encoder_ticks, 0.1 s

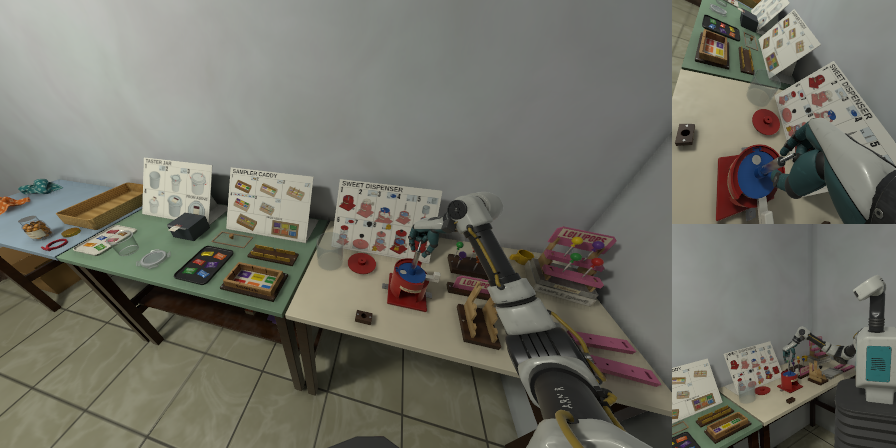R joints 31 46 94 63 -88 -14, 518 -424 202, -4 7 -100, 92 39 -1, 13, tips 15 27 124, 15 67 126, 7 43 71, -10 41 64, -21 39 59. Torso joints 364. Base. Camera 89 -30 681, 78 -22 -59, -27 -96 0
2397,2577,3116,2765,1045,1888,13,15,27,124,15,67,126,7,43,71,-10,41,64,-21,39,59,364,0,0,2048

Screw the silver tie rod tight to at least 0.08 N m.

2520,2532,2955,2844,905,1582,13,15,27,124,15,66,126,7,43,73,-10,41,66,-21,39,59,364,0,0,2048
